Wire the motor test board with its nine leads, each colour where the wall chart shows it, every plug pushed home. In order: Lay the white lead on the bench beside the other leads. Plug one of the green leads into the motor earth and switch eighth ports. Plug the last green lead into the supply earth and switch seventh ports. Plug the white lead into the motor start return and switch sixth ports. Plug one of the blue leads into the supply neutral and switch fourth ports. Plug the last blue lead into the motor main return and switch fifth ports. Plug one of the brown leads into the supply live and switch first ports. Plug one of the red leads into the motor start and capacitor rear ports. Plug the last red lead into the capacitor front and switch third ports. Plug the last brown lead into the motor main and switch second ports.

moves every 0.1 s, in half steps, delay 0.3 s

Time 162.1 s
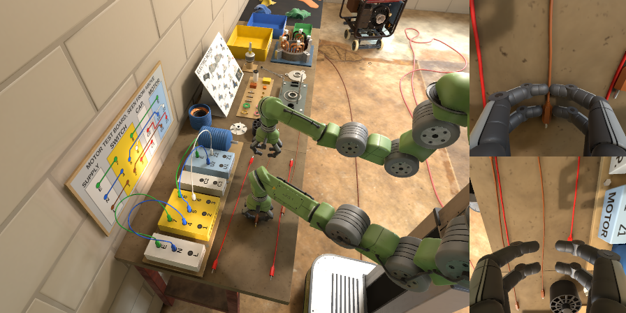C550 R531733448500600500403500525021t518481631i518518630m482518630r482481630e601682417 L520763388500600500599500483000t518509630i518494630m482486629r482513629e579688338

Lt500481485i500528474m500529478r500471478
Li500529473m500530477r500470477
Lt500481484m500531476r500469476
Lt500480483i500530471m500531475r500469475
L503502496r500468474
R502498495 L504496494i500531470m500532474
R503498488 L500486487t499478482i500531469m500532473r500467473
R505498478 L496478469r500467472
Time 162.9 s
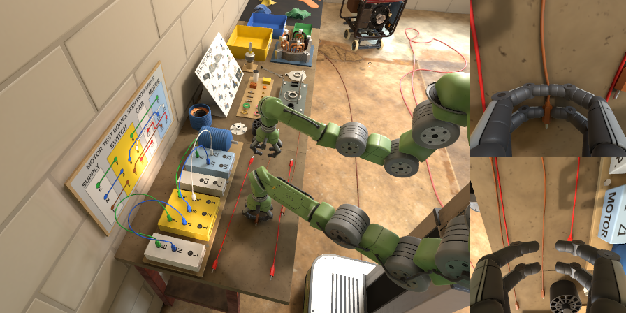C550 R530733448500600500403500525021t518481631i518518630m482518630r482481630e601682417 L520763388500600500598500483000t520506628i518497628m482488628r482512628e579688339

R506498471 L492476449i500532469m500533472
R507498464 L488482431
R508500461e510510484 L483486422500502500500t499478481i500532468
R506506462e508512485 L483492417
R505510464e508510485 L483496415500502500500
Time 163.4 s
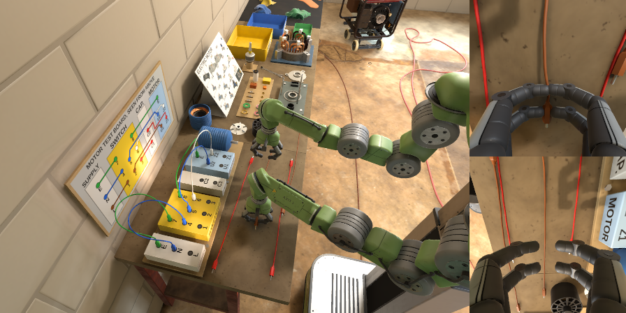C550 R531733442500600500403500525021t518481631i518518630m482518630r482481630e603682414 L518758378500600500598500483000t520505629i518496629m482488629r482512629e580688332

R506518466e507510488 L483500417500504500500
R506526471e507514490 L484500419r500466471
R505530478e506520493 L483498417498502501500e499502483
R504534485e501512497 L483498417498504501500e497508470
R502534490e499500498 L483500417m500533471e497512470
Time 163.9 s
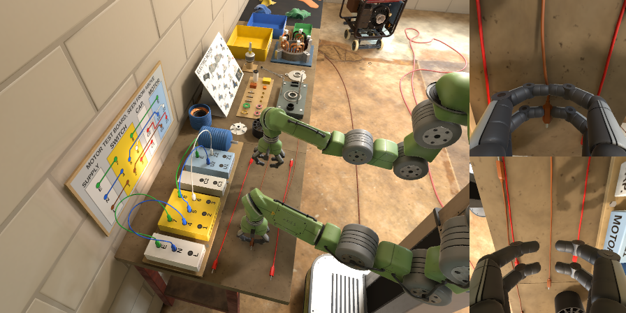C550 R532737434500600500403500525021t518481631i518518630m482518630r482481630e606686410 L513758358500600501598500480000t519505629i518496629m482488629r482512629e582691321

R504536494 L484500419500502500500e495508471
R503538496 L484500419
R503538496 L484500419498504501500
R501532497 L485498425
R504528498 L488498437
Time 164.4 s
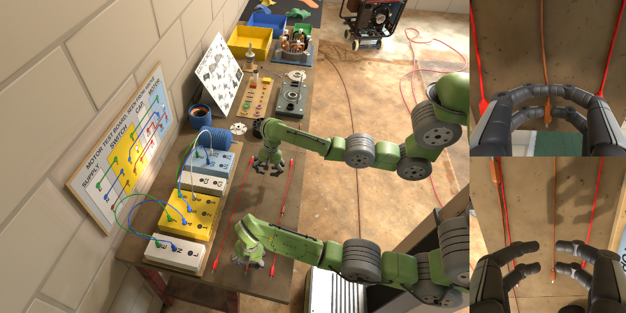C550 R533747431500600500403500525021t518481631i518518630m482518630r482481630e607689409 L508758335500600501597500478000t519505629i518496629m482488629r482511629e582693313

R502518499 L493498457500502500500
R502510499 L497500475
R502504499 L499498487
L501498497
hold
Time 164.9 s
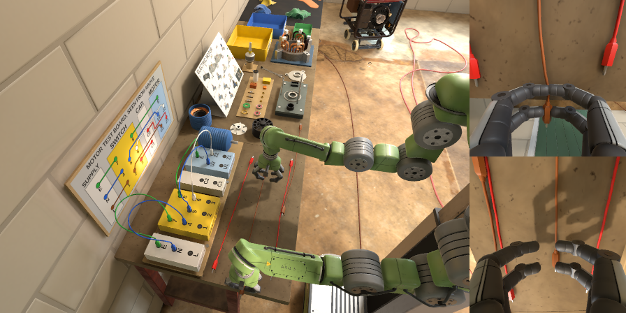C550 R533754430500600500403500525021t518481631i518518630m482518630r482481630e607692409 L504758318500600501597500475000t519505629i518496629m482488629r482511629e581693308

hold
hold
hold
R503498501
R504498503 L503498501
hold
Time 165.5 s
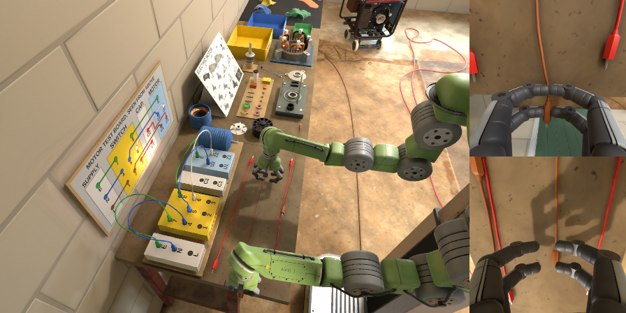C550 R533755430500600500403500525021t518481631i518518630m482518630r482481630e607692409 L504758318500600500597500475000t519505629i518496629m482488629r482511629e581693307

hold
hold
R496500502500498500500
R492504502500496500500
R488512503500494500500
R488524503500490500500
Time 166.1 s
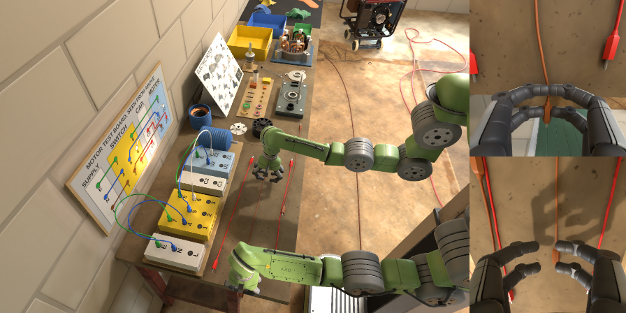C550 R533755431500600500403500525021t518481631i518518630m482518630r482481630e607692409 L504758318500600500597500475000t519505629i518496629m482488629r482511629e581693307

R493530503500490500500
R498530501501494502500
R502522499501496502500
R502512499
R502506499
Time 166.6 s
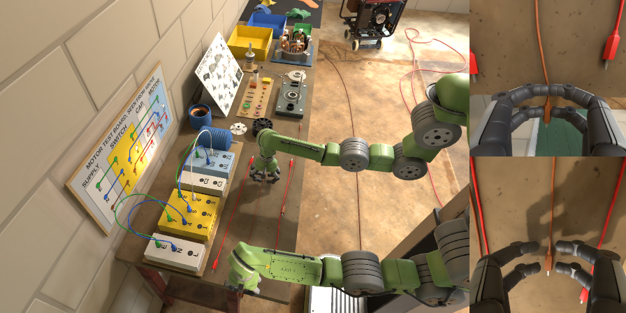C550 R530761432500600500402500518021t518481631i518518630m482518630r482481630e604694410 L504758318500600500597500475000t519505629i518496629m482488629r482511629e581693307

hold
Rm500500501r500500501
Rt500502501i500498501m500498501r500502501
Rt500504501i500496501m500496501r500504501
Rt500504500i500495500m500495500r500505500 L501498502
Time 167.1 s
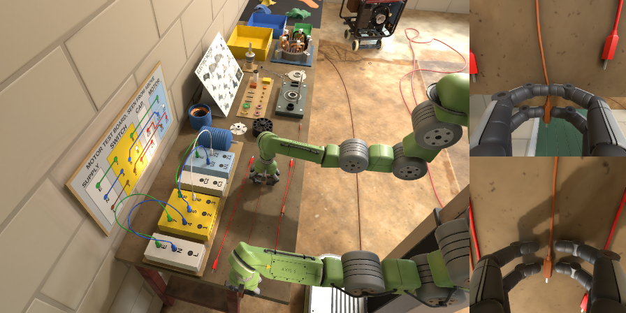C550 R529762432499600500401499517021t518481630i518518630m482518630r482481630e604695410 L504758318500600500597500475000t519505629i518496629m482488629r482511629e581693308

Rt500504500i500495500m500495500r500505500
Ri500495500m500495500r500505500
Rt500503500i500495500m500501500r500499500
Rt500503500i500495500m500501500r500499500
Rt500503500i500495500
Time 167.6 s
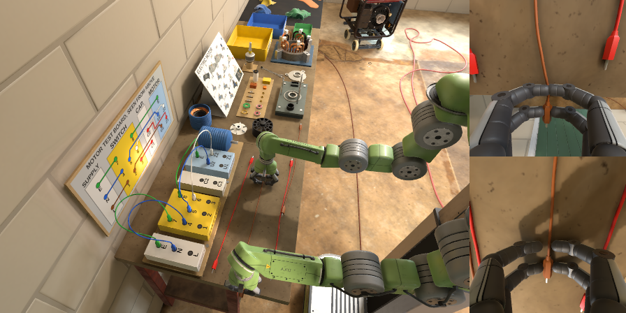C550 R529762431499600500401499517008t518487630i518511630m482514631r482486630e604695410 L504758318500600500597500475000t519505629i518496629m482488629r482511629e581693308

Rt500503501i500496501
Rt500503501i500496501
Rt500504500i500495500
Rt500504500
Rt500502500i500499500
Rt500509494i500485490m500485492r500515492
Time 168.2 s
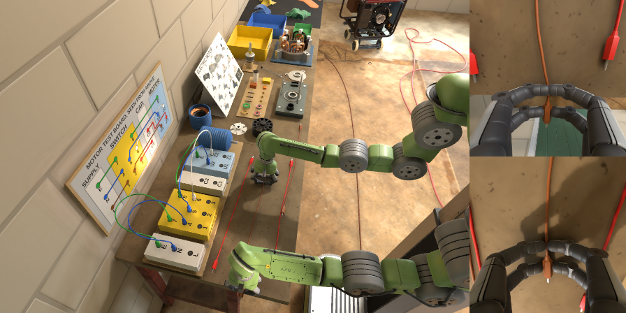C550 R529762431499600500401499517000t518491631i518507631m482515630r482485630e604695410 L504758318500600500597500475000t519505629i518496629m482488629r482511629e581693308

Rt500518486i500473477m500472480r500527480
R504506500t500524478i500466464m500466469r500534469
Rt500522481i500467468m500468473r500532473
Rt501519484i500470472m500470476r500531476
Rm500469476
Rt500520484i500470471m500469475r500532475
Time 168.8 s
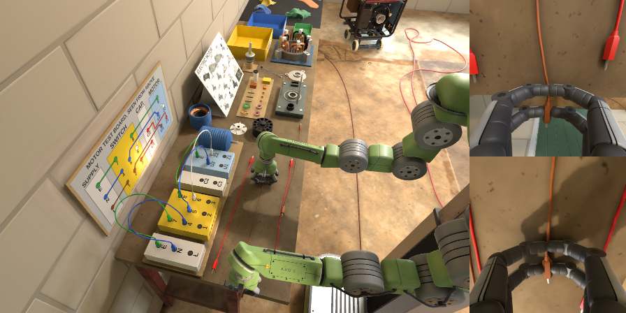C550 R529763432499600500401499517000t518495628i518503628m482511628r482488628e604695410 L504758318500600500597500475000t519505629i518496629m482488629r482511629e581693308

Rt499521483i500469470m500468474r500533474
Rt499521482i500469468m500468473r500533473
Ri500468467
R504504500m500467473
R502498499 L500494500
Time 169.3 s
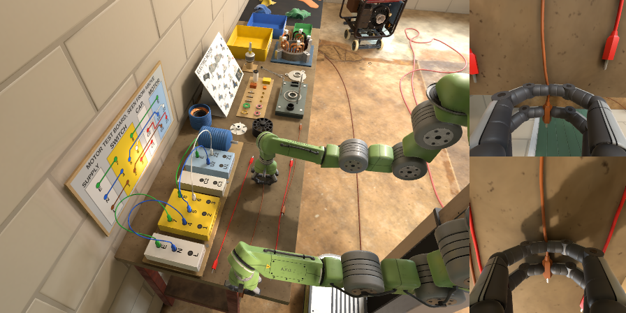C550 R529762432499600501401499517000t518495628i518504629m482511628r482487628e604695410 L504758318500600500597500475000t519505629i518496629m482488629r482511629e581693308

R499486498 L498488501
R491466500495502503500r500533472 L495476504503498501500
R483446501491506504500 L494466505509496500500i500533467
R470432503481514507500 L486458504520490500500
R460428505472520511500 L480454505531482501500
R456432505465528514500 L478458506541476498500
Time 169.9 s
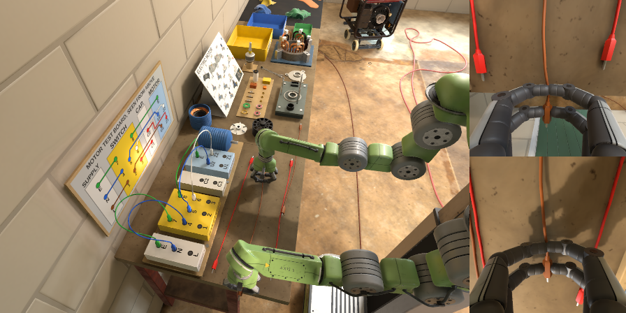C550 R527756431498600497402499519000t517495628i518504629m482511628r482488629e602691411 L503753319500600503597501477000t519505629i518496629m482488629r482511629e580691307

R456440505460534514500 L478462504547472496500
R453446502460536514500 L475462503547468496500
R451450499462540513500 L475464503547468498500
R451456494463542515500 L475466503546466499500
R453462489464540517500 L477470502544464499500
